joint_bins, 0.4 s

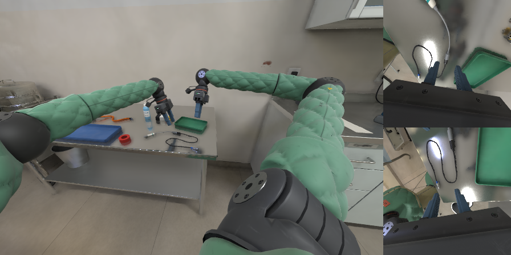R joints 30 102 -24 112 131 -94 -4, 506 -578 130, -19 45 -87, 33 -81 -49, 37. L joints 99 -21 -91 57 119 -87 100, 641 -498 78, -32 -13 -94, 38 -93 0, 38. Torso joints 445. Camera 118 -78 429, 56 -65 -51, -76 -65 0

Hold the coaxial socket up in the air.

128 128 128 128 128 128 128 86 122 130 119 137 125 142 137 76 128
